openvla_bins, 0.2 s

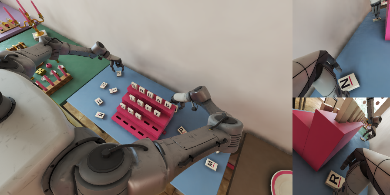R 205 65 930, 0 55 84, -91 -35 23, 36, tips 13 15 134, 16 86 136, 7 47 80, -11 43 71. L -241 -235 1137, 7 73 68, -98 18 -10, 35, tips 13 -15 134, 16 -87 136, 7 -47 80, -11 -44 71. Base. Camera 852, -2 -55 -83

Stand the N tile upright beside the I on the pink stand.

128 128 128 128 128 128 89 128 128 128 128 128 128 128 128 128 128 128 128 128 132 133 128 128 128 80 128 126 128 128 131 128 128 128 128 128 128 128 128 128 128
